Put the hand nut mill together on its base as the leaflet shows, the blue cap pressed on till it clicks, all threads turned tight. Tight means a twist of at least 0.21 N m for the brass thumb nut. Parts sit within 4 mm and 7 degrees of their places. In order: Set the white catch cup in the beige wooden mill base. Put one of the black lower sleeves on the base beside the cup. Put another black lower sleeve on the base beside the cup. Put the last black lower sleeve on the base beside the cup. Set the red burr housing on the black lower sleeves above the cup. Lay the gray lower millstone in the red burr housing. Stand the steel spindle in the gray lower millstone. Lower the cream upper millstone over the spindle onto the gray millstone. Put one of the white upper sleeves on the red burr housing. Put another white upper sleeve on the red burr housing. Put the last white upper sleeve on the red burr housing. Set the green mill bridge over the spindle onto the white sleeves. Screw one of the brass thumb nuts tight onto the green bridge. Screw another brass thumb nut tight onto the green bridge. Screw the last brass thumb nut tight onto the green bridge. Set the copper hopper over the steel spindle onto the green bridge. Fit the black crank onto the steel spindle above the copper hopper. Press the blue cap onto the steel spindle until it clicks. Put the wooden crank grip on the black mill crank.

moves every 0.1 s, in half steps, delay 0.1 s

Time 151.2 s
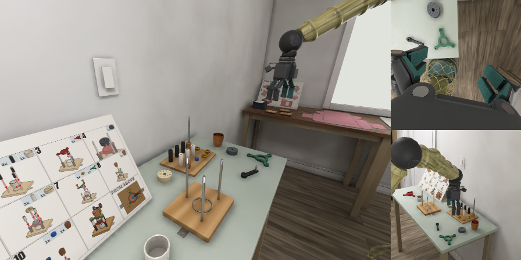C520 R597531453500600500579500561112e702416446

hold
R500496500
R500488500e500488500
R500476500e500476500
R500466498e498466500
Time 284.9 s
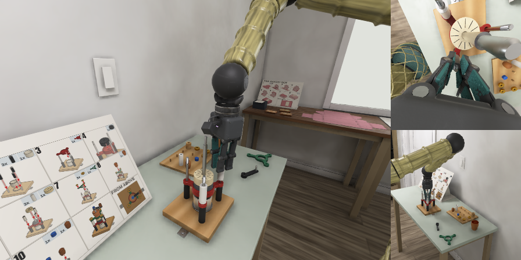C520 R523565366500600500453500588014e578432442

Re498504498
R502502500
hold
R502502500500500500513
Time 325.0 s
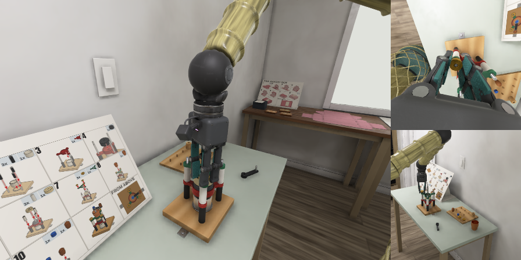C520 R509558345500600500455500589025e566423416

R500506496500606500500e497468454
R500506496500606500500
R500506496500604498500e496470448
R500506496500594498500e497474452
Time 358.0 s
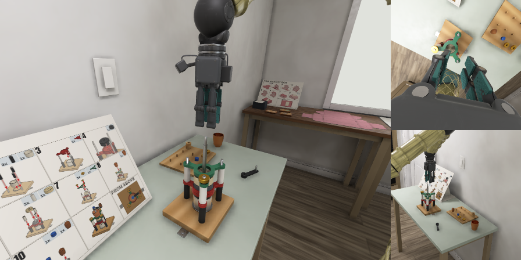C520 R511530367500600500529500596036e586406433

R509540586500454500503e527542567
R508548594500448500500e528550569
R509556600500440500500e530556569
R511564603500436500500e533560569
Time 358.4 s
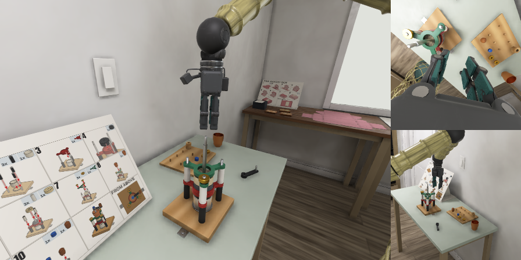C520 R513539386500600500494500600039e591415448

R513566603500434502500e535562567
R513568603500432502500e537562562
R511566603502434502500e536560554
R511566603502438500500e535556549
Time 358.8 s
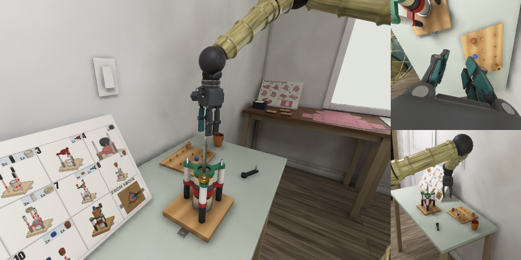C520 R515554409500600499447501584039e599429463

R511566603500442500500e535554545
R511566603500448502500e532552539
R512566597500456502500e528552533
R511560581502468500500e521542524
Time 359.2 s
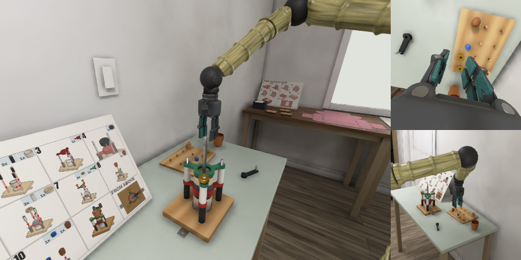C520 R517569432500600499415501553039e606442473

R507554564502478500500
R502544536502488502500
R501532514500494502500
R502516502
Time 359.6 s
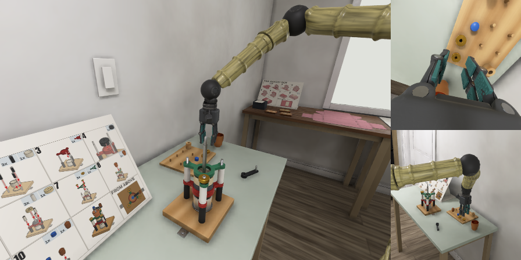C520 R518581446501600500407501537039e608450476

hold
hold
hold
R500510498
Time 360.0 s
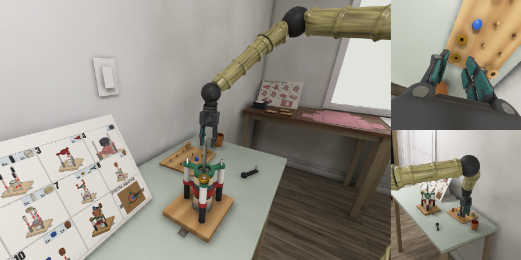C520 R519583447500600499407500536039e608451476

R500524498502500500500
R500534496
R500536496
R500530498e492516497
